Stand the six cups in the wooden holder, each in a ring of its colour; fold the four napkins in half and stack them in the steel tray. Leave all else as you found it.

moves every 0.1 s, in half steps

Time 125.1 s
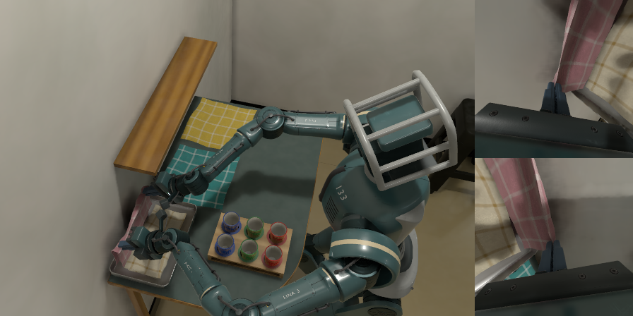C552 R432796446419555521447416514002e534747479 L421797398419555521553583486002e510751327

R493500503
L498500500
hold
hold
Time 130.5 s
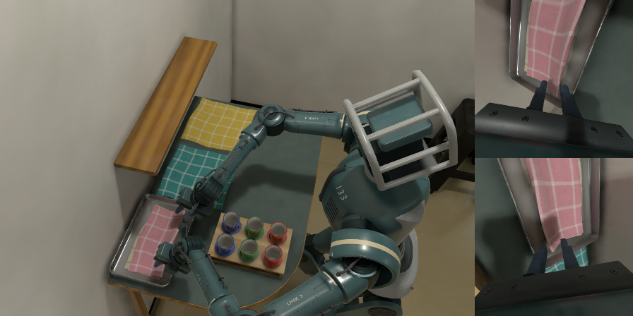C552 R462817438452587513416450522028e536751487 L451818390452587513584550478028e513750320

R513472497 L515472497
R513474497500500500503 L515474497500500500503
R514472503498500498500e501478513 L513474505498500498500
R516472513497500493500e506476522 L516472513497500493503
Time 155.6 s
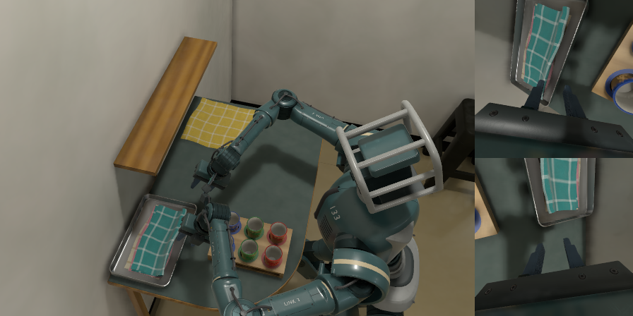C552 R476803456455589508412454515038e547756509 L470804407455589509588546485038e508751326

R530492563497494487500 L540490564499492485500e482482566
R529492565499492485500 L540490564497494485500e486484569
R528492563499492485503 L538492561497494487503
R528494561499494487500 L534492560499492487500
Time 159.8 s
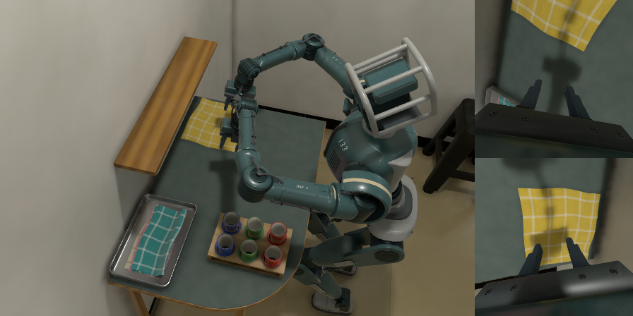C552 R504800546474596501404474505047e580755588 L502800496474597501596526495047e520747420

B500500490
B500500473
B500500457
B500500449
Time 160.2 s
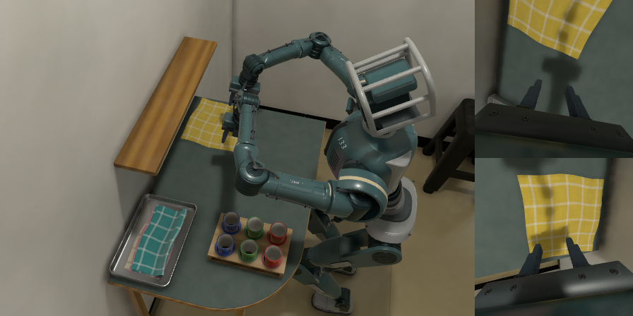C552 R510800554474596503404474512047e589755591 L504800505474597503596526488047e516747427

B500500451
B500500463
B500500481
hold
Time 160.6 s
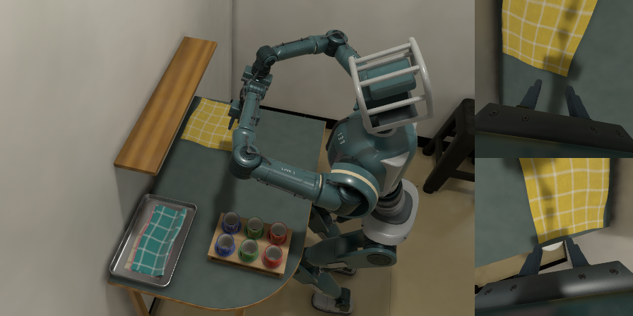C552 R521800567474596506406474523047e604755594 L509800518475597506594526477047e513747440

hold
hold
hold
R498506502 L498506502
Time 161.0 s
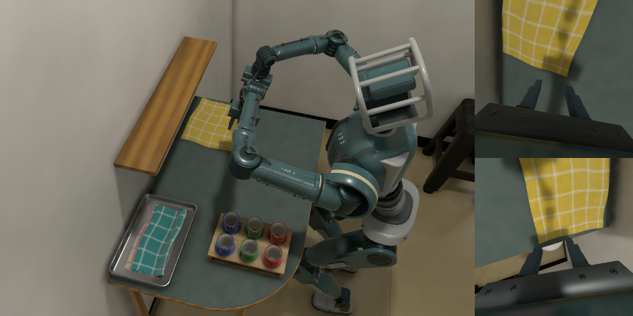C552 R521800566474596506406474523047e603755593 L509800518475597506594526477047e513747439

R493512503498500498500 L493512505498500498500
R491522506497500493500 L486522507497500493500
R486528509498502491500 L481532510498500491500
R481536510498502489500 L477540512498502489500
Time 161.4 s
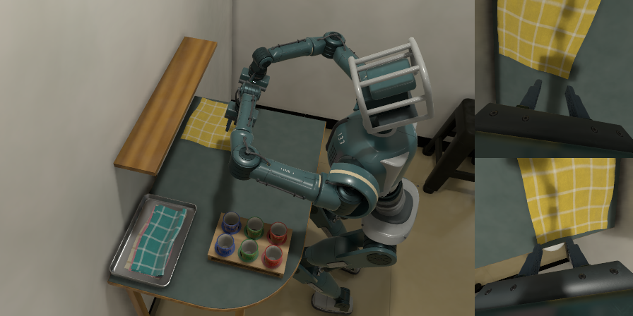C552 R519805567478598505405478524047e600757592 L506805519479598505595522477047e513750441

R479540512498500489500 L473542513498502489500
R477542514498500489500 L470544516498502489500
R474544515496502489500 L470544518496502489500
R474542515496502489500 L468542516496500489500
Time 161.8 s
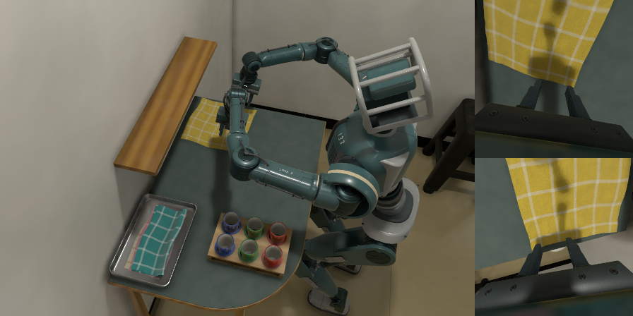C552 R513814570487599503404487525047e593761588 L500814522487599503596513475047e513757446

R475536513498500489500 L468540514498500489500
R475528511498500491500 L471532512500500492500
R476522509498500491500 L473524511499500494500
R474516509499500494500 L474516509499500494500
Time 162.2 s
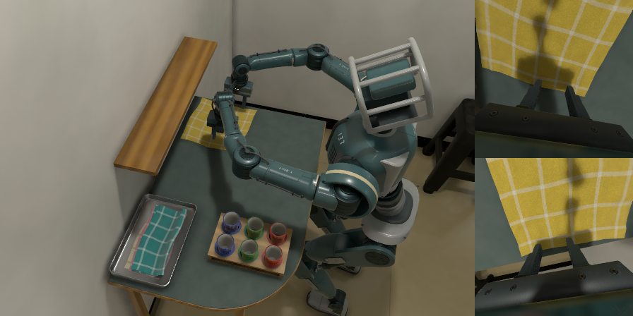C552 R508821573495600501403495525047e585764582 L494821525495600502597506475047e515762451

R474512509501500496500 L472512508499500496500
R474510509501500496500 L472510508499500496500
R472508508499500496500 L474508509499500496500
R472506508 L474506507498500498500
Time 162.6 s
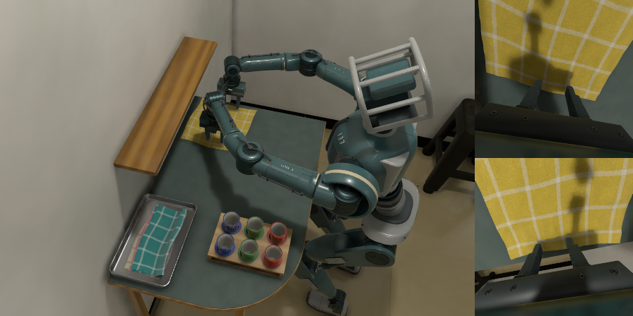C552 R502823575499600500403499525047e578765575 L488824527499600501597501475047e518764458

R476504507500500498500 L476506507498500498500
R482504507 L483504505
R489502504 L489504502
R496500501500500500500
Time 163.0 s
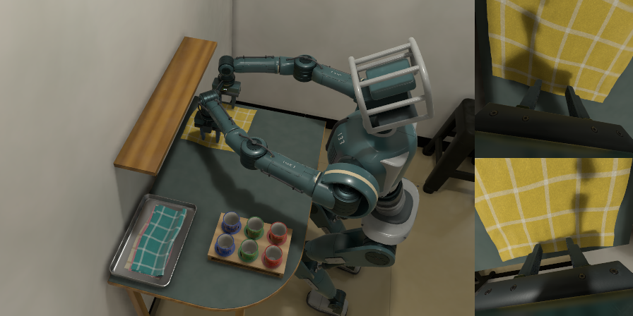C552 R498824576500600500403500525047e573766568 L484825528500600500597500475047e521765463

R498500502 L500500502
hold
hold
R500504498 L498504500
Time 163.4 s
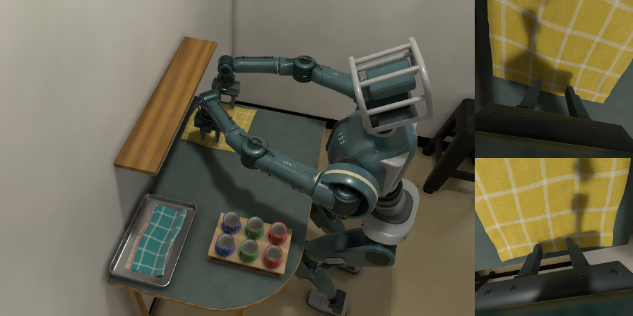C552 R498824576500600500403500525047e573766568 L484825528500600500597500475047e522765463

R500506500 L498508500
R500510500 L500510502
R500512500 L500512502
R500512500 L500512500
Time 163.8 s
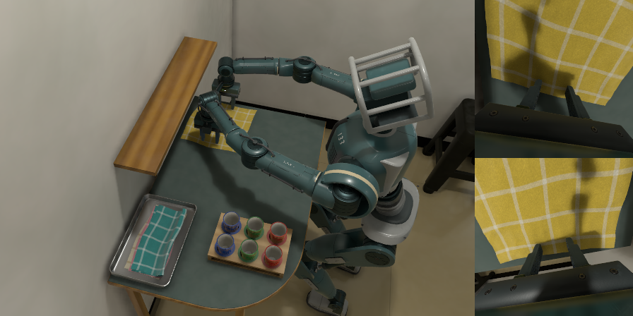C552 R498826576500600500403500525047e573767568 L483826528500600500597500475047e522767464

R500510500 L500512498
R500510500 L500510500
R500510500 L500510500
R500508500 L500508500
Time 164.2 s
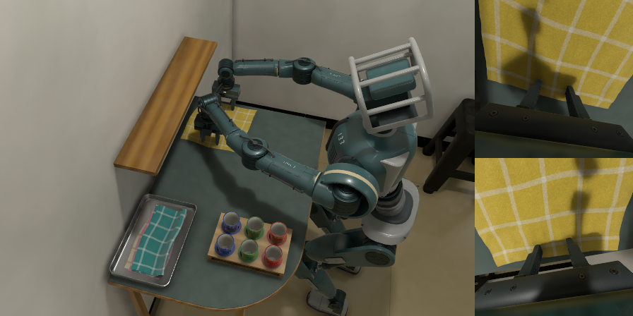C552 R498828576500600500403500525047e572768567 L483829528500600500597500475047e522768464

R500506500 L500506500
R500506500500500500497 L500506500500500500497
hold
hold
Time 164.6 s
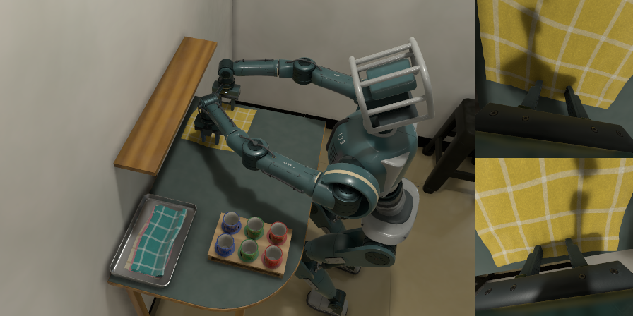C552 R498828576500600500403499525045e573768568 L484829528500600500597500475044e522768464

R500506500500502498492 L498506500500500500492
hold
R500506500500500500500
hold
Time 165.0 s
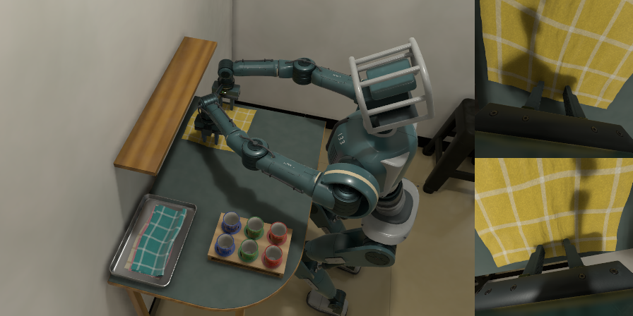C552 R498828576500600501403500525037e572768567 L484829528500600500597500475037e522768464

hold
R500506500498500498491 L496506499500500500490
L496506499500500500490
R500506500500500500500
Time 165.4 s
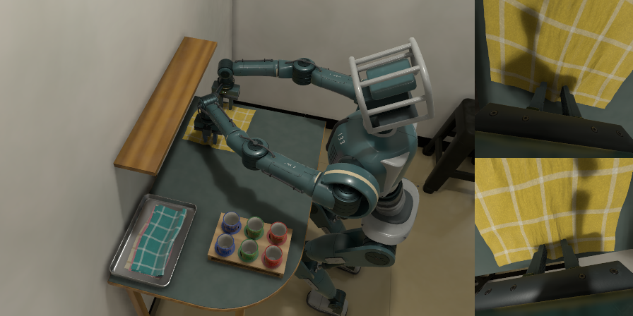C552 R498828576500600500403500525028e572768567 L483829528500600500597500475028e522768464

hold
hold
hold
R500506500500500500492 L498506500500500500493
